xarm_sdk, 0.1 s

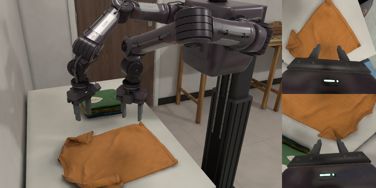R 603 -77 142, 0 0 -100, 82 57 0, 52. L 431 23 148, 0 0 -100, -70 72 0, 56. Base. Camera 774 839 685, -38 -81 -44, -91 42 1
right.set_servo_cartesian([603.0, -77.3, 142.2, -179.9, 0.1, 124.8])
right.set_gripper_position(398)
left.set_servo_cartesian([431.2, 22.6, 148.1, 179.9, 0.0, -135.7])
left.set_gripper_position(435)
base.move(0.0, 0.0, 0.0)

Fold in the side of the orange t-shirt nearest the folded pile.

right.set_servo_cartesian([604.3, -75.2, 132.3, -180.1, -0.1, 130.8])
right.set_gripper_position(379)
left.set_servo_cartesian([410.7, -1.3, 138.8, 179.9, -0.2, -143.4])
left.set_gripper_position(420)
base.move(0.1, 0.0, 0.0)
